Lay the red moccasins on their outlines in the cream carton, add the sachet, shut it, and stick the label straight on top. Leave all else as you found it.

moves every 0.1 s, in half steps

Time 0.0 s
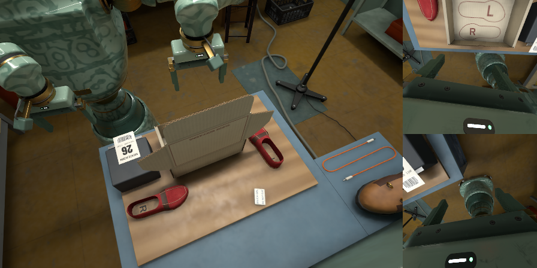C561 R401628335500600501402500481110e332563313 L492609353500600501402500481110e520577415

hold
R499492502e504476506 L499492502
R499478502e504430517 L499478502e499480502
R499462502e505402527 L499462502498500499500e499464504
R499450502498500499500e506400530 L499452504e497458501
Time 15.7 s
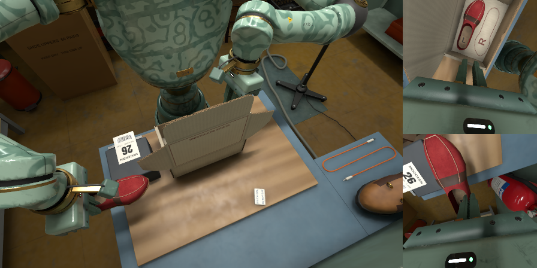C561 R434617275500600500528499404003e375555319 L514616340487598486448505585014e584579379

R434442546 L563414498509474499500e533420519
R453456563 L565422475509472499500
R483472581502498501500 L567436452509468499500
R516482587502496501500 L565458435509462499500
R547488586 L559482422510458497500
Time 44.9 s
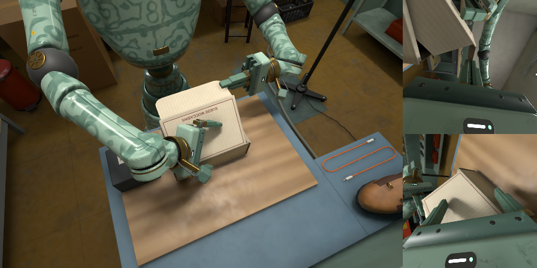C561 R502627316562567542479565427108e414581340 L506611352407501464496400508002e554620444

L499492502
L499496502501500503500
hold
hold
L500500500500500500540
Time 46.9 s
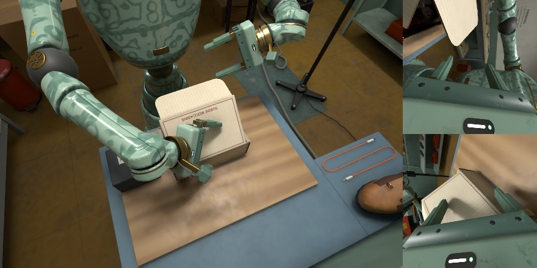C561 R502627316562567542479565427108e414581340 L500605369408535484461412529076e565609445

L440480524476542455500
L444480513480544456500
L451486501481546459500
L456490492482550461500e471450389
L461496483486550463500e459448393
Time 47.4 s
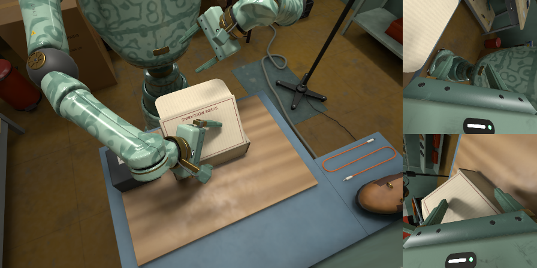C561 R502627316562567542479565427108e414581340 L485601371431571512453443567076e563597419

L466502477487550465500e452444401
L470504476489546472500e452450418
L476506478493536478500
L484506486497522486500
hold
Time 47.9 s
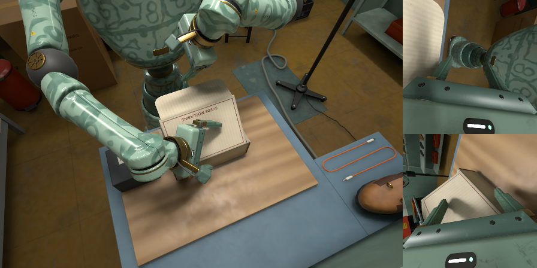C561 R502627316562567542479565427108e414582340 L479603365453585526468456584076e551585399

hold
hold
L500498500500500500500
L498500499
R499498502500502500500 L498506499
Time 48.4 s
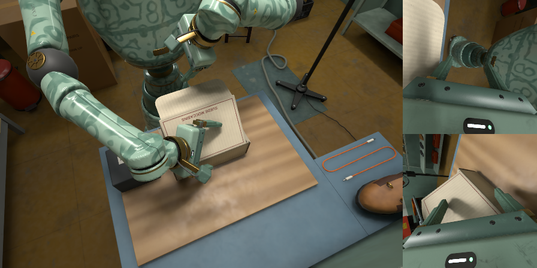C561 R502627316562567542479565427108e414581340 L479603365453585526468456584076e551585398

R500496504502504501500 L499514497
R500494504505504504500 L500524494
R500492504507506505500 L501534492498500499500
R500492504505506504500 L502542490493500497500
R499494504504504501500 L500546489487500495500e489540513
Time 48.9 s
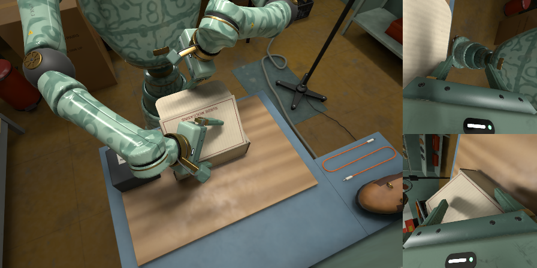C561 R503625317562567541474567431109e413581340 L479612363454586523467460585075e549590400

R499496504502502501500 L503548486481500493500e487544517
L506550483476500491500
L509550482472500489500
L508548478470500489500
L511544472471498487500
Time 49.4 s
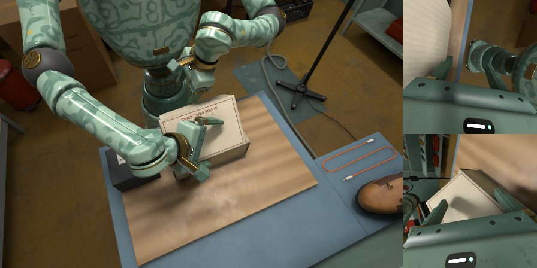C561 R502625317562567541473567431109e412581340 L481625357463593501465484592075e546602405

L513540471471498487500e481546523
R499502504499498497500 L512532473472500489500
R496506505495494496500 L510524478478500492500
R495510507493490495500 L506514485485500494500
R493516506491488495500 L503510493493500497500
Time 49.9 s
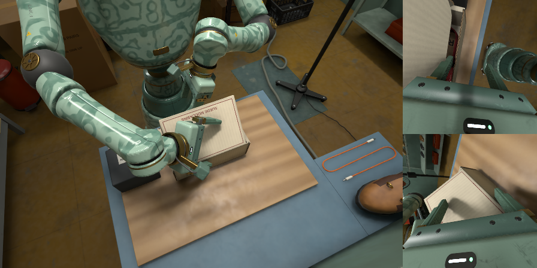C561 R502626318562567541479565427108e411582340 L483632351470594482465506593075e543611410

R493518508489488494500 L501506496493500497500
R493518508489488494500 L501504498491498495500
R492518510489488494500 L499502502487498495500
R493520508489488494500 L499500504485500494500
R493518508489488496500 L499496508489500496500
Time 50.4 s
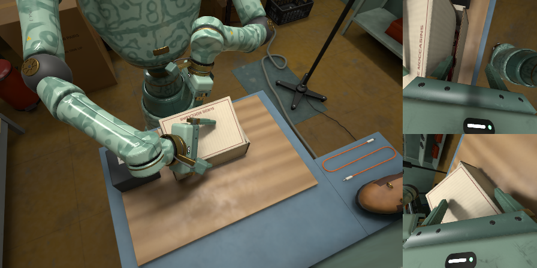C561 R500630319562566542491559420109e409585340 L483634352474593473465516592075e542614413

R491516507489488496500 L496490511493500497500
R491516507489488496500 L494482515
R491516507487488495500 L494474517500500500500
R493516508488488493500 L491468518504500501500
R493514506491488495500 L493464519e509478482
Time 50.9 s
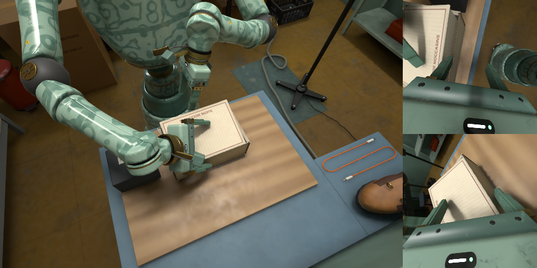C561 R499632320563566541502551414108e406587340 L481629355474592472464518592076e544612412

R494510504493490497500 L494466517504502501500e508478484
R496508505494494498500 L496474511e507480486
L498486506502500501500e504488491
L499494504e501496498
hold
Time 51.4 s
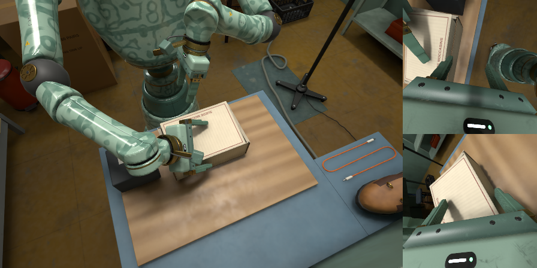C561 R498633320562566541507548412109e405588341 L481623358473593474465516592076e546608410

hold
R499498497 L503496486501500498460
R497490490497500501500 L509490471501500496460
R486476474489500494500 L519490449505498493460
R472468462481500489500 L526492435506498489460
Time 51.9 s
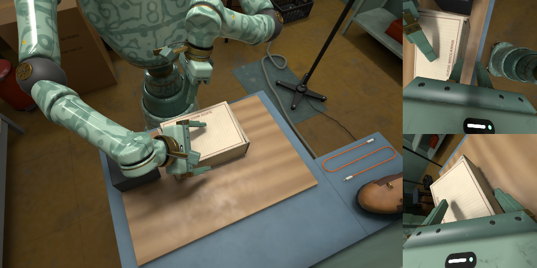C561 R497631318563567539508544411108e404587340 L483622351476594476465515592031e545604406

R450464451468502484500 L525496434507498488500e477474464
R432460449455502477500 L523500444507498488500
R417458454447502476500e374500506 L514502467
R412458467444504477500 L506502485500500496500
R412460491443504481500
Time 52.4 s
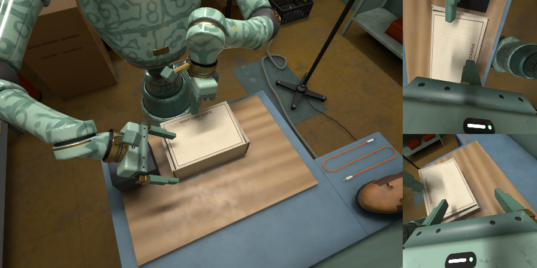C561 R475619305578562504509496401108e375587341 L488622339484597480465514593000e540599399

R414464513442504483500
R416470537445504488500
R416476552448506491500
R415484556449506494500
R414492553450506496500
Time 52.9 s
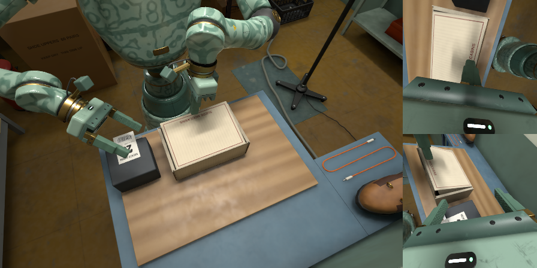C561 R453613314582550473502450413108e341584358 L488622339485597480465514593000e540599399

R426502545458508499500
R439508537464508499500
R445510533465506502500 L502500501
R455516530464506504500
R465522530463510503500
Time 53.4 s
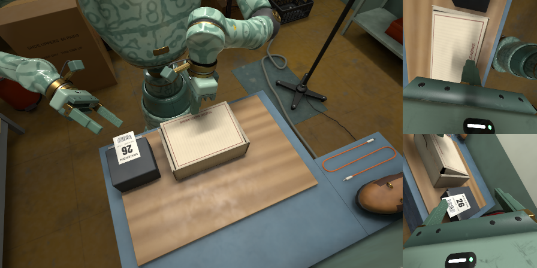C561 R435616325579535449497420440108e326579376 L488622339485597480465514593000e540599399

R470526529462512505500
R476538530455514507500
R486552531447518510500
R498558529446522512500e536628599
R509554522452522514500
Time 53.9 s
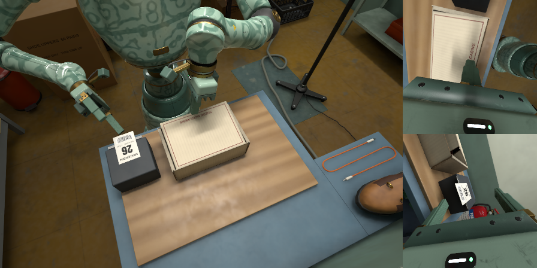C561 R431627332567515428497403477108e328602397 L488622339485597480465514593000e540599399

R515542516466516511500
R513526511480510508500
R506514507490506505500
R501504503496502500500
hold
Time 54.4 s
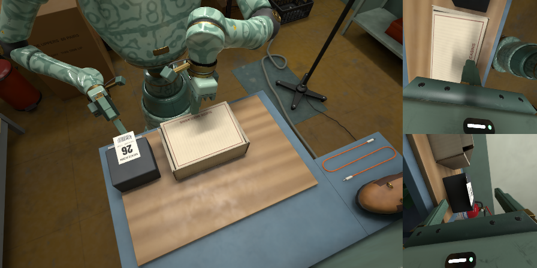C561 R433633335559505420502400495108e336614407 L488622339485597480465514593000e540599399

hold
R501500498500500500460 L500504500
R501500496500500500460 L500512500
R502502494500500500460 L499524502
R505504491500500500460 L499532502
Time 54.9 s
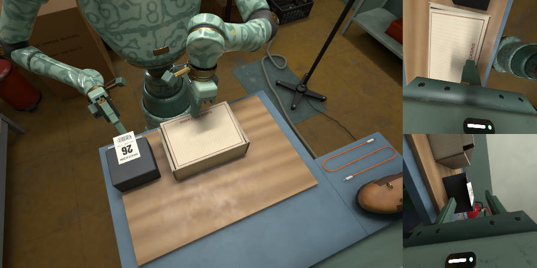C561 R434634333559505420502400495067e336615406 L488626339485597480465514593000e540601400

R507504486500500500460 L499536502
R511504483500500500468 L502536501
R514502480 L503534499
R514502480 L502528501e488522510
R509502486 L500520500
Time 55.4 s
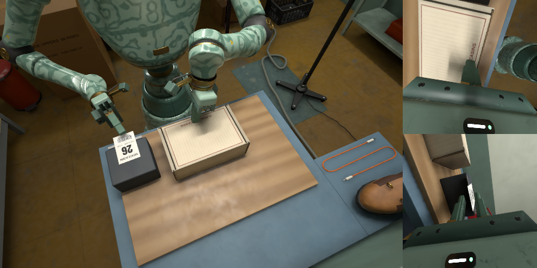C561 R437635328559504420502400496022e340618403 L488633339484597479465514593000e538607403

R505500491 L500520500
L500522500
hold
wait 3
R502500494
hold
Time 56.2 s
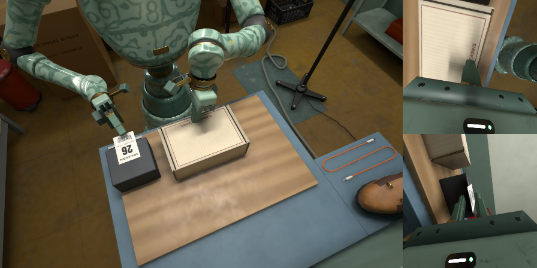C561 R437635328559504420502400496022e340618402 L488633339485596479465515593000e537607403

hold
R501502498
hold
R501500498502500501478
hold
R501500498500500500500
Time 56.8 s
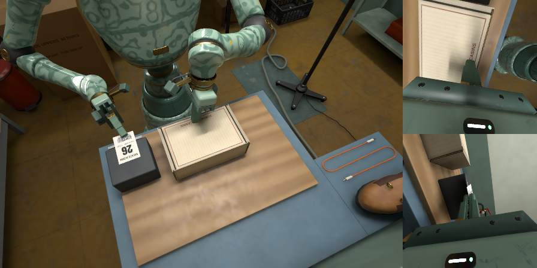C561 R437634328559505420501400495001e340618402 L488633339485597479465515593000e537607403

hold
L500520500
R501500498 L502514501
R501494496 L504506500
R503480497503500503500 L510492495
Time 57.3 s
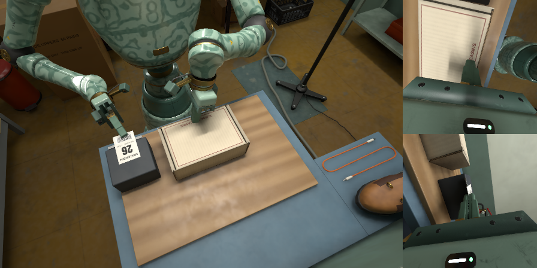C561 R437634328559505420501400495000e340618402 L488633339484597479465514593000e538607403

R510468495 L520478492
R528464500 L532472488
R547464505502500501500 L542474486
R571470510 L553482484
R591478513502500501500e580548470 L561488480
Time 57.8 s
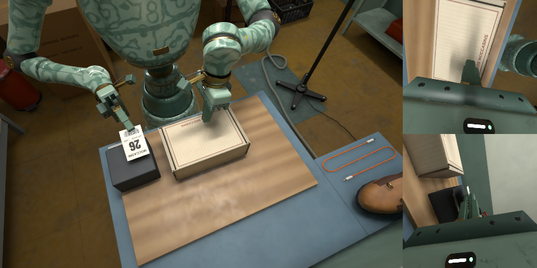C561 R448625328559507420502400493000e347622396 L498627336485597480465514593000e543602403

R603488515503502503500e597552474 L556494481
R607496517503502503500 L545496483
R609500517506500502500 L529496490
R607504517506500500500 L517498496
R599510516
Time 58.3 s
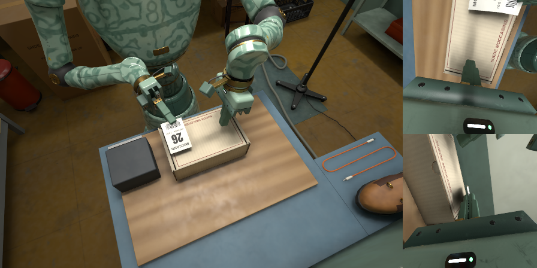C561 R474623331558510419504401490000e376635392 L508626332484597480465514593000e545600403

R586516515502500501500 L503500499
R562522510
R538524506e532502499
R516522504
R502516501
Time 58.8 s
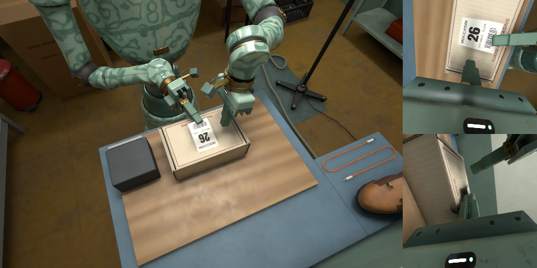C561 R493629334558512419504401489000e391637393 L509626331484597480465514593000e546600403

L499498502
hold
hold
hold
hold
L490500492
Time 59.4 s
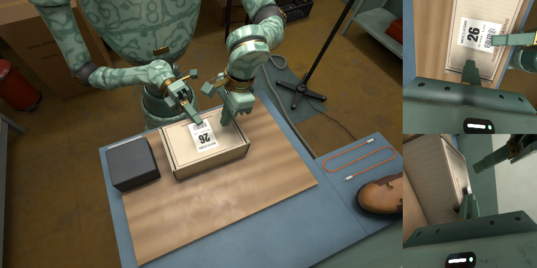C561 R492630334558512419504401489000e391637393 L509626331484597480465514593000e546600403

R499502502 L479502482e475502482
L463504469e459500472
L453506459e449494466
R499500504 L454512457
L460520464
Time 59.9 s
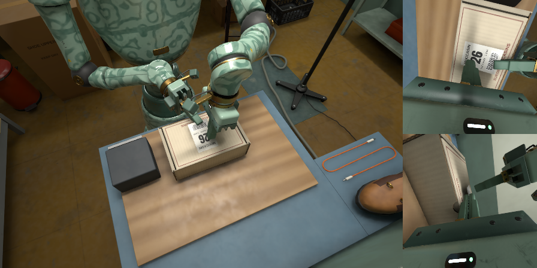C561 R492630334558512419504401489000e391637394 L498629322484597480465513593000e535599396

R499502504 L475526476
L489526485
L496520494
L499514497
hold
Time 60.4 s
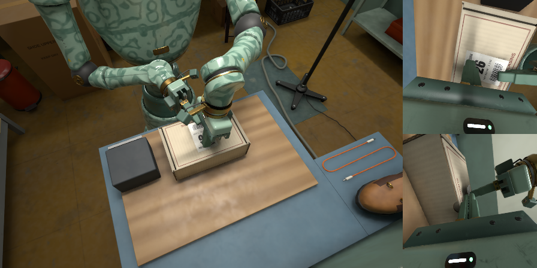C561 R492630334558512419504401489000e391637394 L496633319485597480465514593000e530600394

L498512499
hold
L498512499500500500500
hold
hold
